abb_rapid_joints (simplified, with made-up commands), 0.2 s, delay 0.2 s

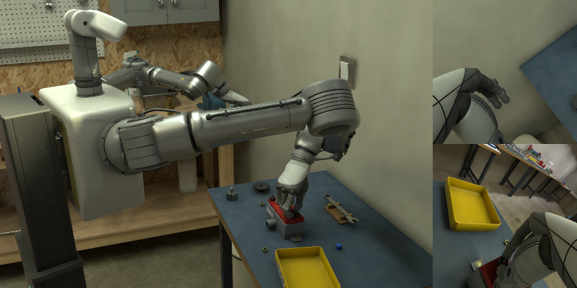R joints 92 57 -113 91 -58 93 22, 483 -276 70, -7 -2 -100, -95 -29 7, 2, tips 17 37 122, 19 64 123, 7 47 73, -11 43 65. L joints 73 61 -67 130 55 -74 70, 605 127 182, 0 0 -100, -95 31 0, 67, tips 12 -9 134, 26 -92 136, 6 -93 136, -11 -44 71. Torso joints 706. Base. Camera -232 -1016 692, 50 78 -37, 83 -55 -4
T_ROB_R: MoveAbsJ [92.4,57.3,-113.5,90.7,-57.8,93.0,21.6], v10, fine, tool0;
T_ROB_R: g_MoveTo 2.4;
T_ROB_R: Set_thumb [17.5,37.1,121.8];
T_ROB_R: Set_index [18.6,64.3,123.3];
T_ROB_R: Set_middle [7.2,47.2,73.1];
T_ROB_R: Set_ring [-10.6,43.5,65.1];
T_ROB_L: MoveAbsJ [72.5,61.4,-67.0,129.5,54.7,-74.1,69.8], v10, fine, tool0;
T_ROB_L: g_MoveTo 66.8;
T_ROB_L: Set_thumb [11.8,-9.3,134.0];
T_ROB_L: Set_index [26.1,-91.9,135.8];
T_ROB_L: Set_middle [6.5,-92.7,135.7];
T_ROB_L: Set_ring [-10.9,-43.7,71.1];
Set_torso [706.5];
Set_base [0.0,0.0,0.0];

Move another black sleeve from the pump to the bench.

T_ROB_R: MoveAbsJ [94.6,58.8,-113.0,88.1,-59.9,98.1,14.9], v150, fine, tool0;
T_ROB_R: g_MoveTo 0.5;
T_ROB_R: Set_thumb [17.4,44.5,119.7];
T_ROB_R: Set_index [19.6,57.3,120.3];
T_ROB_R: Set_middle [7.3,47.2,69.2];
T_ROB_R: Set_ring [-10.6,44.8,61.1];
T_ROB_L: MoveAbsJ [72.5,61.4,-67.1,129.4,54.7,-74.1,69.7], v10, fine, tool0;
T_ROB_L: g_MoveTo 66.7;
T_ROB_L: Set_thumb [12.3,-9.0,134.0];
T_ROB_L: Set_index [26.1,-92.1,135.8];
T_ROB_L: Set_middle [6.5,-92.8,135.7];
T_ROB_L: Set_ring [-10.9,-43.9,70.8];
